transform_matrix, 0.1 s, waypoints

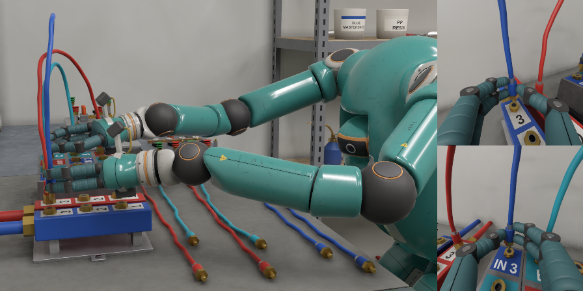R 798 76 151, 93 34 -14, 36 -93 8, 8, tips 0 -14 144, 12 12 146, -12 11 147. L 775 279 135, 96 -24 -14, -26 -95 -14, 9, tips 0 18 143, 12 -10 145, -12 -7 146. Base. Camera 661 1282 395, -15 -97 -20, -99 16 0
right matrix: 0.107 0.355 0.929 0.798 0.127 -0.931 0.341 0.076 0.986 0.081 -0.144 0.151; gripper: 0.008; thumb: 0.000 -0.014 0.144; index: 0.012 0.012 0.146; middle: -0.012 0.011 0.147
left matrix: 0.101 -0.261 0.960 0.775 -0.175 -0.955 -0.242 0.279 0.979 -0.144 -0.142 0.135; gripper: 0.009; thumb: 0.000 0.018 0.143; index: 0.012 -0.010 0.145; middle: -0.012 -0.007 0.146
base: 0.000 0.000 0.000

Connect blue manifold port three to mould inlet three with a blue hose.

right matrix: 0.109 0.355 0.929 0.796 0.142 -0.930 0.339 0.075 0.984 0.095 -0.151 0.146; gripper: 0.000; thumb: 0.000 0.009 0.133; index: 0.012 -0.007 0.137; middle: -0.012 -0.009 0.137
left matrix: 0.100 -0.261 0.960 0.774 -0.165 -0.956 -0.243 0.279 0.981 -0.134 -0.139 0.129; gripper: 0.000; thumb: 0.000 -0.003 0.134; index: 0.012 0.008 0.137; middle: -0.012 0.010 0.137
